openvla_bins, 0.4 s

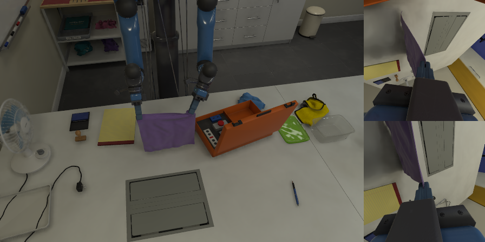R -209 -20 1238, 9 95 31, 15 29 -95, 2. L 49 -49 1274, -39 90 22, 14 29 -95, 2. Base. Camera 1182, 0 -67 -74

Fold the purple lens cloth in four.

124 124 159 134 129 129 8 123 125 159 135 128 124 3 128 128 128
